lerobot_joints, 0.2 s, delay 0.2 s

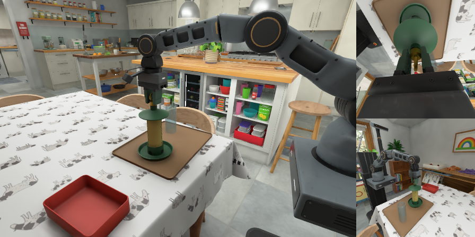R joints -5 52 50 0 77 102, 664 57 232, 1 0 -100, 99 -11 1, 25. Torso joints 500. Camera 290 600 444, 41 -82 -40, -89 -45 1
{"j1.pos": -5.3, "j2.pos": 52.2, "j3.pos": 50.4, "j4.pos": 0.2, "j5.pos": 77.0, "j6.pos": 101.7, "grip.pos": 26, "t1.pos": 499.8}

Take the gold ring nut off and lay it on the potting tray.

{"j1.pos": -5.4, "j2.pos": 51.9, "j3.pos": 50.9, "j4.pos": -0.1, "j5.pos": 76.5, "j6.pos": 51.0, "grip.pos": 16, "t1.pos": 499.8}
